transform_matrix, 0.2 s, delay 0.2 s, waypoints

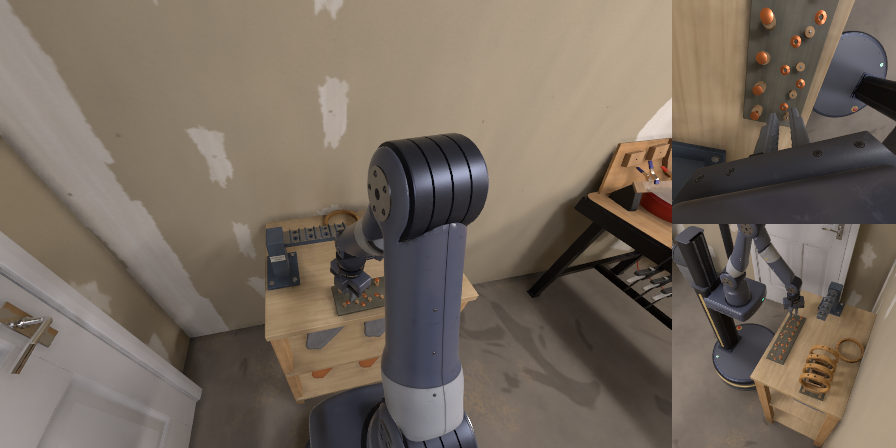R 410 35 59, 1 0 -100, -84 -54 -1, 18. Base. Head -10 43. Camera 23 140 711, 72 -12 -68, -17 -99 0
matrix: 0.538 -0.843 0.009 0.410 -0.843 -0.538 0.000 0.035 0.005 -0.008 -1.000 0.059; gripper: 0.018
base: 0.000 0.000 0.000
head: -0.169 0.749

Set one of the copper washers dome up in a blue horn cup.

matrix: 0.537 -0.843 0.010 0.410 -0.844 -0.537 0.000 0.035 0.005 -0.008 -1.000 0.055
head: -0.175 0.748
